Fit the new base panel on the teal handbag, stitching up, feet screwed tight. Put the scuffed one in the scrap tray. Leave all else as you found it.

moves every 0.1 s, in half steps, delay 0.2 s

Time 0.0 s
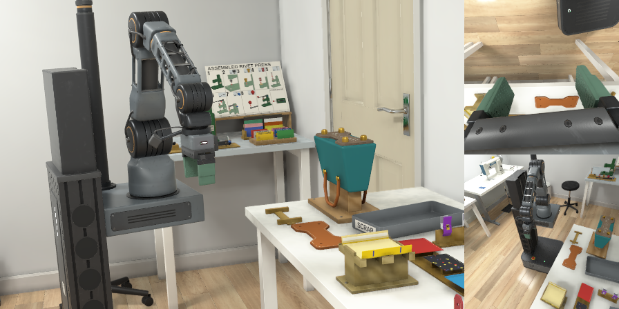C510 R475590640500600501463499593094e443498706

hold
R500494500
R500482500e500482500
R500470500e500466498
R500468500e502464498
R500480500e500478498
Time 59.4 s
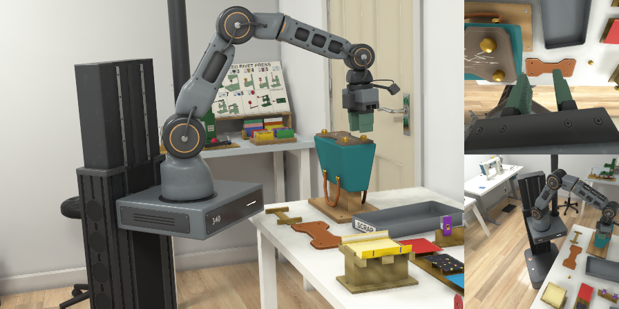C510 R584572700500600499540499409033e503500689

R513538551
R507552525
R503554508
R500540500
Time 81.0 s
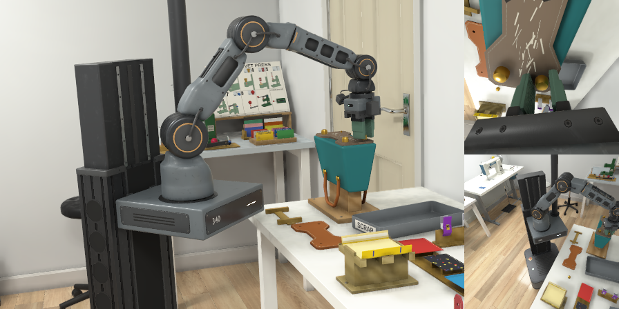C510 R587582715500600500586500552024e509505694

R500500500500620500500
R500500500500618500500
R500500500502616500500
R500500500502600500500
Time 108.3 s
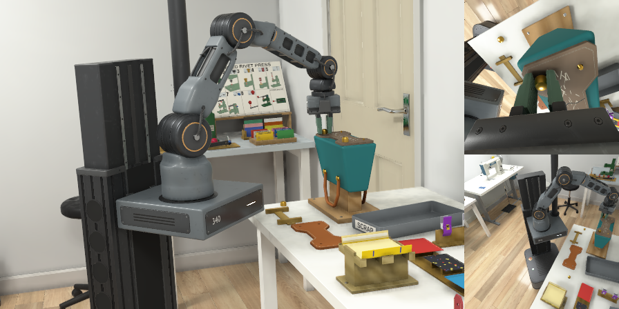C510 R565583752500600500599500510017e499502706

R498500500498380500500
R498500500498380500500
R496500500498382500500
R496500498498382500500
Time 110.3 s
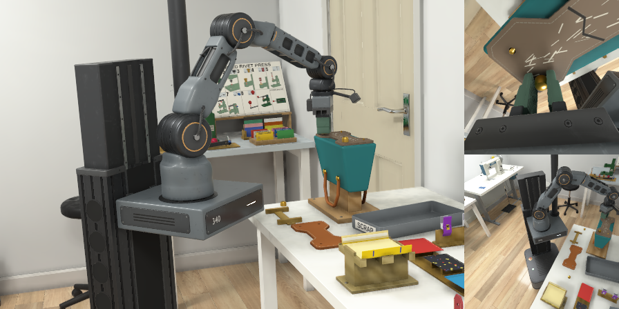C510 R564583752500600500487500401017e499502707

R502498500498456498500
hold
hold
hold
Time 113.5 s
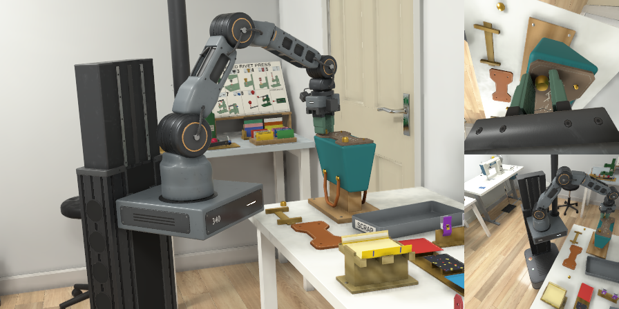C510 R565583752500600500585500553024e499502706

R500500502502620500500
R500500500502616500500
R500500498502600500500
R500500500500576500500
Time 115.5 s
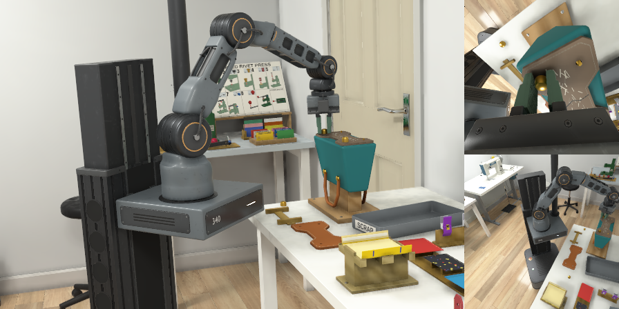C510 R565583752500600500599500511017e499502706

R498500500498380500500
R498500500498380498500
R498498500498380498500
R498498498498382500500
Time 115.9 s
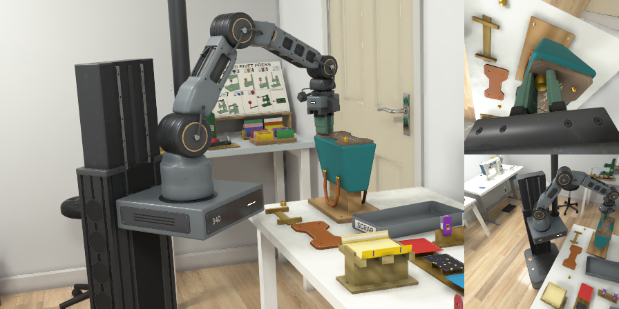C510 R565583752500600501554499584017e499502706

R498498498496382500500
R498498498496382500500
R498498498496380498500
R498498498496380498500
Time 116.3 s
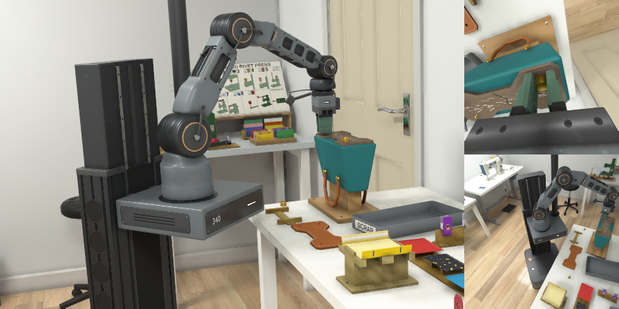C510 R565583752500600501479499598017e499502706

R498498498496382498500
R498498498496382498500
R498498498496380498500
R498498498498380498500
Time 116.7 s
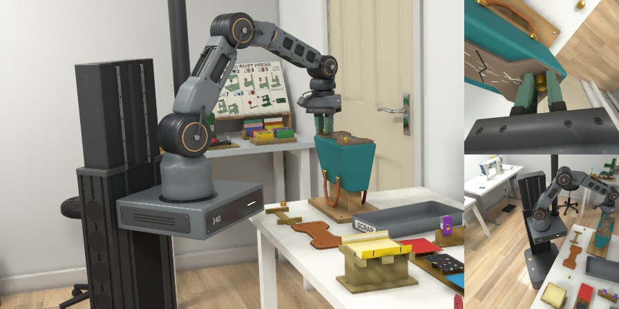C510 R565583752499600501406499535017e499502706

R500498498498380498500
R500498498498382498500
R500498498498382498500
R500498498498382498500
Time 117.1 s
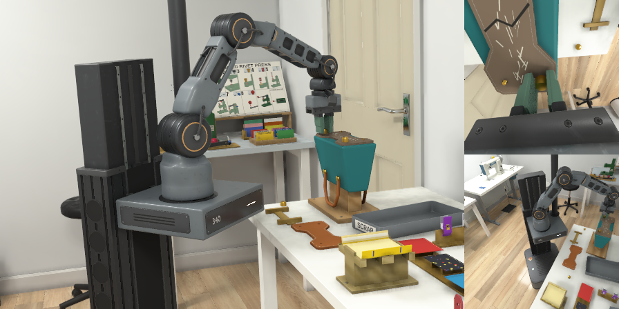C510 R565583752499600500409499458017e499502707

R500498498498382498500
R500498498498380498500
R500498498498384498500
R500498498498400498500
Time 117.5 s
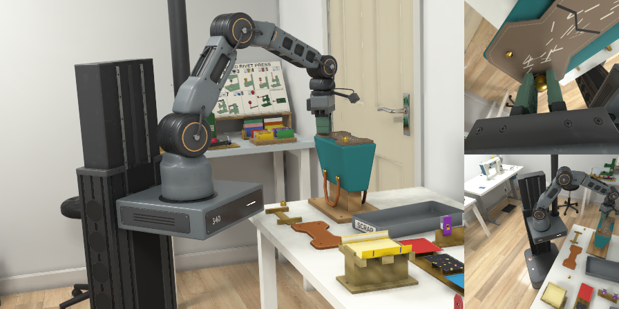C510 R565583752500600500475500403017e499502707

R500498498498422498500
R500498500498458498500
R500498500498486498500
hold
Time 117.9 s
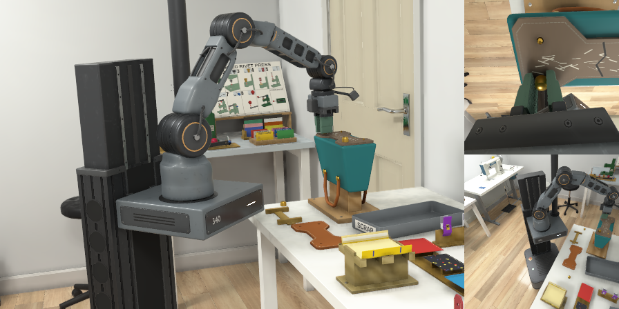C510 R565583752500600500542500409017e499502706

hold
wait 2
R500498500500504498510
R500498500500506498507
R500498500498506498500
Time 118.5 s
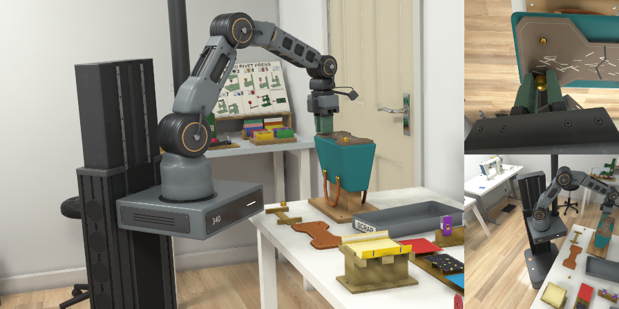C510 R565583752500600501542501409017e499502706

R500498500498512500500
R500500498500534500500
R500502498502560500500
R500500498502588500500
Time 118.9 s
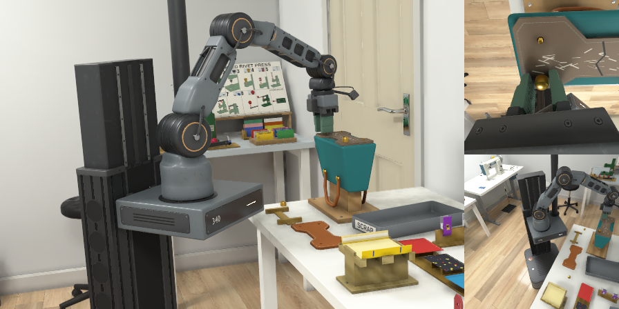C510 R565582752500600500529500404024e499502706

R500500500500608500500
R500500500500618500500
R500500500502620500500
R500500500502620500500
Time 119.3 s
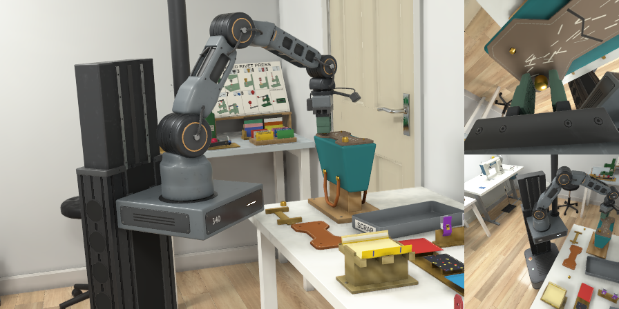C510 R565583752500600500466500406024e499502706

R500500500500620500500
R500500500500618500500
R500500500502618500500
R500500500502618500500
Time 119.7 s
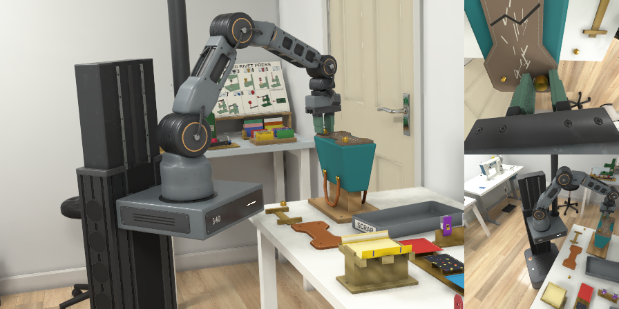C510 R565583752500600500402500479024e499502706

R500500500502620500500
R500500500500620500500
R500498498500620500500
R500500500502618500500
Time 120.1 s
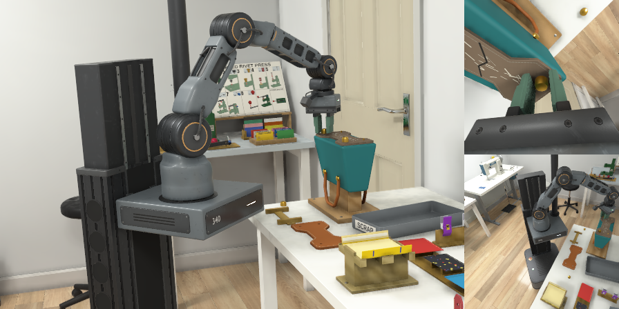C510 R565583752500600500416500554024e499502706

R500500500502618500500
R500500500502618500500
R500500500502618500500
R500498498502620500500
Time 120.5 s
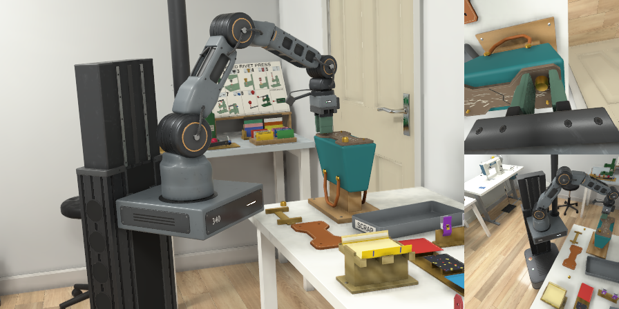C510 R565583752500600500489500599024e499502706

R500498498502620500500
R500500500500620500500
R500500500500618500500
R500500500502618500500
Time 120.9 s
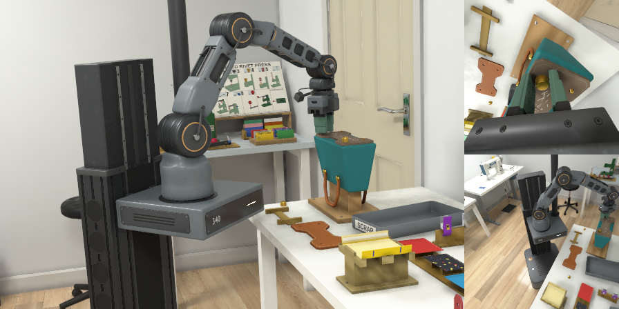C510 R565582752500600500579500562024e499502706

R500500500502618500500
R500500500502618500500
R500500500502616500500
R498500500500600500500
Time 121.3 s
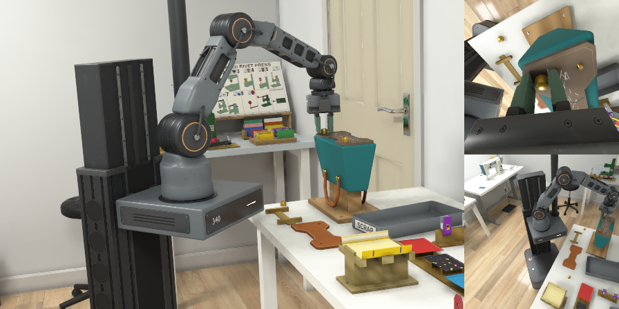C510 R565583752500600500597500478024e499502706

R500500500500576500500
R500500500500542500500
hold
hold
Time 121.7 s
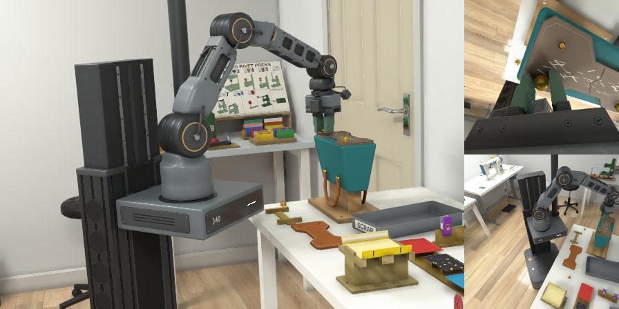C510 R565583752500600500570500429024e499502707

hold
R500500500500498498476
R500500500500494498500
R500500500500492500500
R500500500500488500500
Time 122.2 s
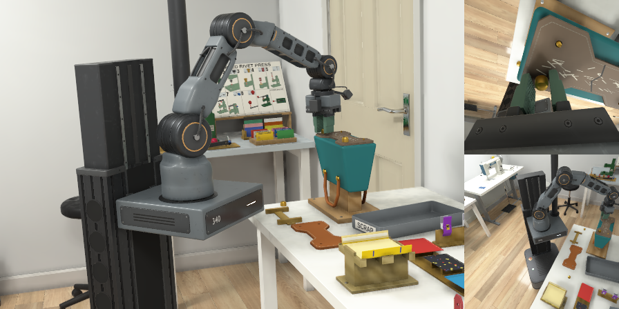C510 R565583752501600500570499429024e499502706

R500500500500466500500
R500500500500440500500
R500500500498412500500
R500500500498392500500
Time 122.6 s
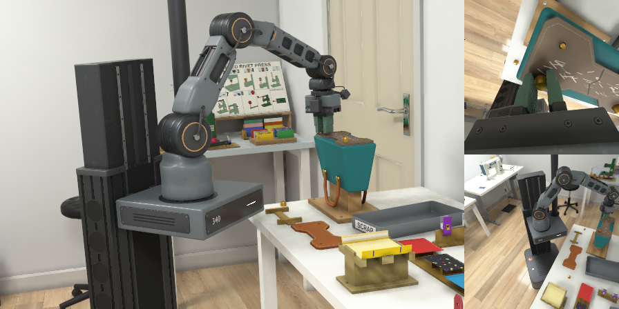C510 R565583752501600500583499444018e499502706

R500500500498382500500
R500500500498380500500
R500500500496382500500
R498500500496382500500
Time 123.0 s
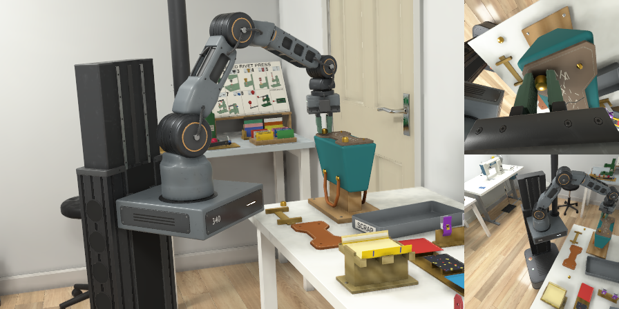C510 R565583752500600501598499522018e499502706

R498500500498382500500
R498500500498382500500
R498500498498380500500
R498500498496380500500
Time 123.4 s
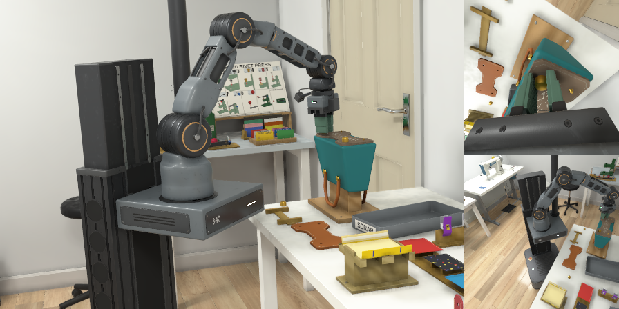C510 R565583752500600501545499589018e499502706

R498500498496380500500
R498500498496382500500
R498500498496382498500
R498500498496380498500
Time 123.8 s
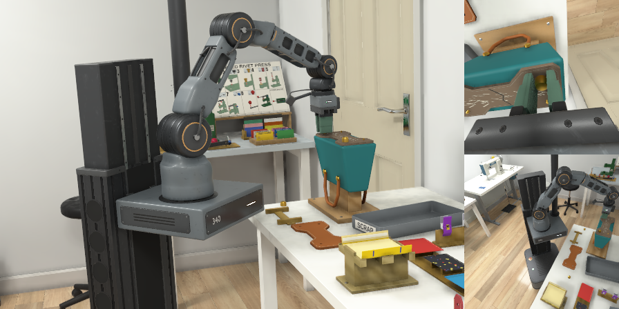C510 R565582752500600501458499591018e499502706

R498500498496380498500
R498500498496380498500
R500500498496380496500
R500500498496382496500
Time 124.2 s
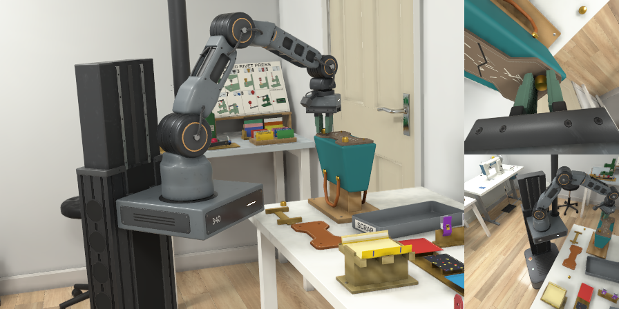C510 R565582752499600502403499524018e499502706

R500498498498382496500
R500498498498382498500
R500498498498382498500
R500498498498380498500
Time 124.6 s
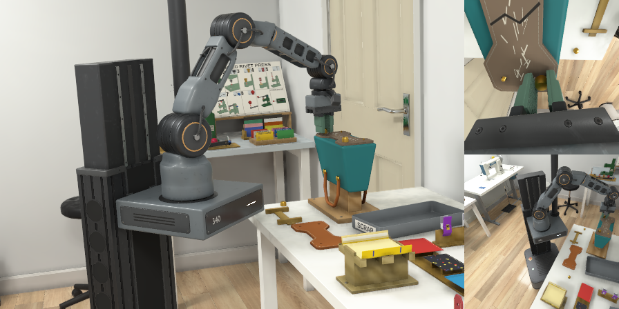C510 R565582752499600500421500439018e499502706

R500498498498380498500
R500498498498384498500
R500498498498400500500
R500498498498424500500
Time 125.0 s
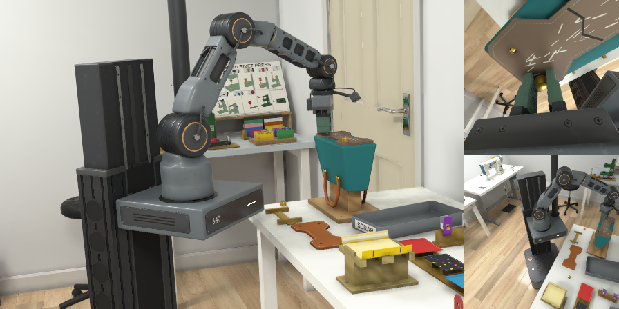C510 R565582752500600500498500400018e499502706

R500498498498458500500
hold
hold
hold
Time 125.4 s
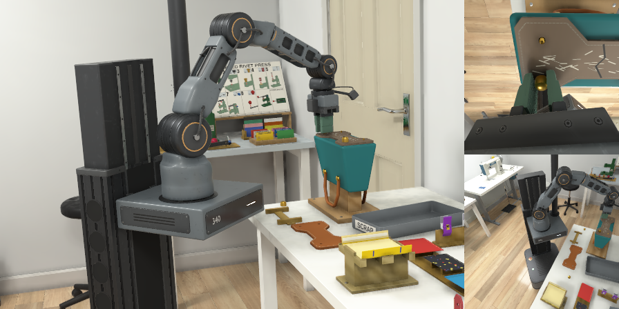C510 R565582752500600500543500410017e499502706

R500498500500502498510
R500498500500506498507
R500498500498508500500
R500498498498512500500
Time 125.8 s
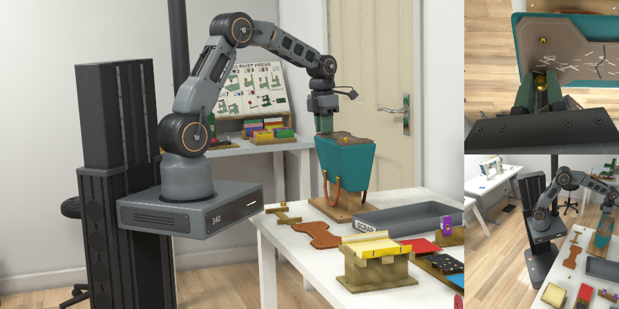C510 R565582752500600501541500409017e499502706

R500500498500534500500
R500500500500560500500
R500500500500588500500
R500500500502608500500
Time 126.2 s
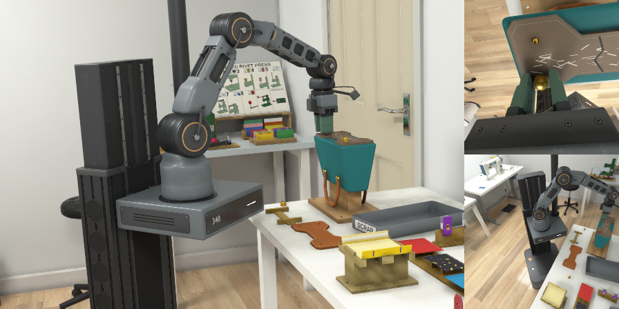C510 R565582752500600500523500403024e499502706

R500500500502618500500
R500500500502620500500
R500500500500620500500
R500500500500618500500
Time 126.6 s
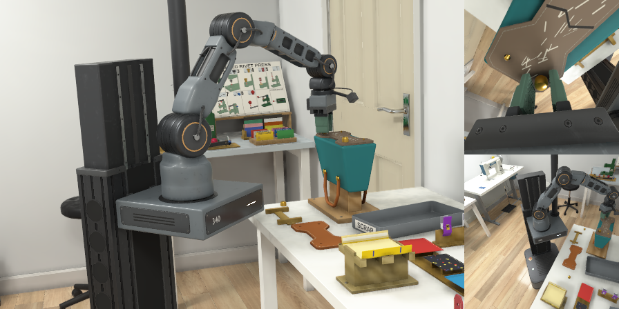C510 R565582752500600500437500423024e499502706

R500500500502618500500
R500500500502618500500
R500500498502618500500
R500500500502620500500
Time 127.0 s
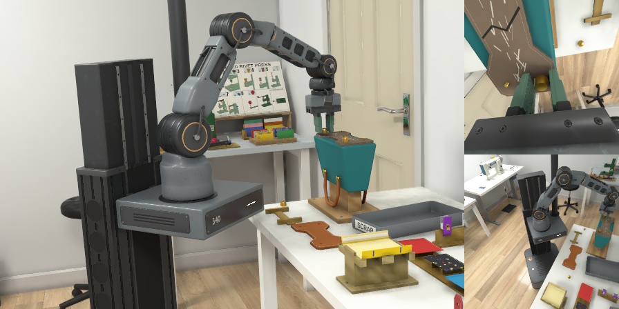C510 R565582752500600500400500501024e499502706

R500500500502620500500
R500500500500618500500
R500500500500618500500
R500500500502618500500
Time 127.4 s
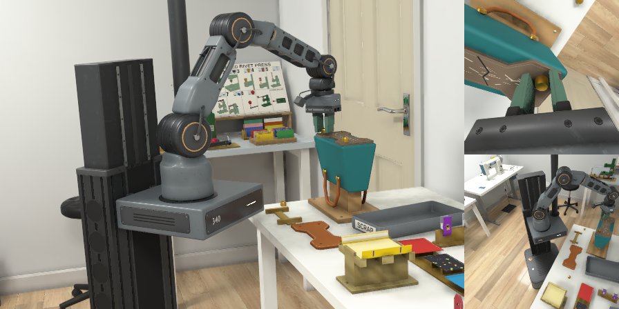C510 R565582752500600500438500579024e499502706

R498500498502620500500
R500498498502620500500
R500498500502620500500
R500500500502618500500
